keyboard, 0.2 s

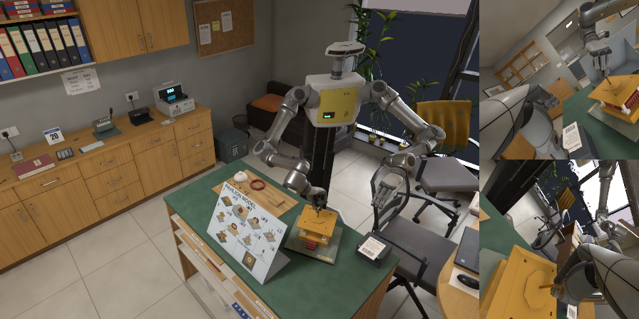R 334 995 1025, 25 92 -31, 81 -3 58, 0, tips 17 39 134, 18 59 136, 7 47 72, -11 42 66. L 603 951 1012, -29 91 -30, 62 42 66, 104, tips 9 10 133, 25 -112 135, 6 -113 135, -11 -113 131. Base. Camera 1183, -3 56 83, 100 5 0

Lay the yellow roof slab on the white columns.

R> d1 thumb 0 -4 0 index 0 4 0
